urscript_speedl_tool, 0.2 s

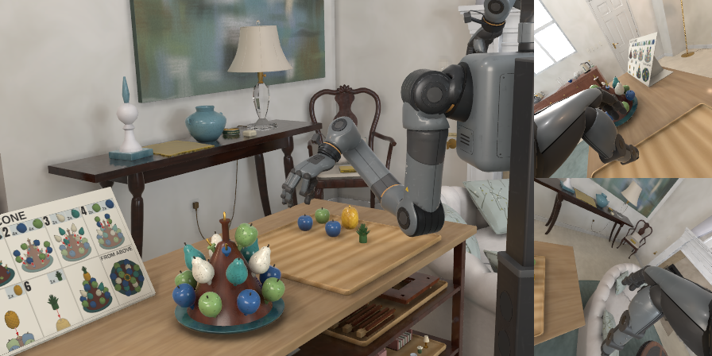R 615 139 1889, 0 100 0, -4 0 100, 96, tips 17 -13 122, 29 106 123, 6 107 125, -18 107 121. L 65 444 1637, -26 97 1, 68 18 71, 62, tips 16 -7 124, 27 -85 125, 6 -86 125, -13 -40 66. Base. Camera 645, -1 23 97, 100 4 0

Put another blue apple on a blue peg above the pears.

speedl(in_tool([0.000, 0.000, 0.000, 0.00, 0.00, 0.00]), a=5) # right
rq_move(0) # right
set_thumb([0.000, 0.000, 0.000]) # right
set_index([0.000, 0.000, 0.000]) # right
set_middle([0.000, 0.000, 0.000]) # right
set_ring([0.000, 0.000, 0.000]) # right
speedl(in_tool([0.078, 0.230, 0.034, -0.13, -0.12, 0.17]), a=5) # left
rq_move(89) # left
set_thumb([0.000, 0.000, 0.000]) # left
set_index([0.000, 0.000, 0.000]) # left
set_middle([0.000, 0.000, 0.000]) # left
set_ring([0.000, 0.000, 0.000]) # left
set_base([0.000, 0.000, 0.00])
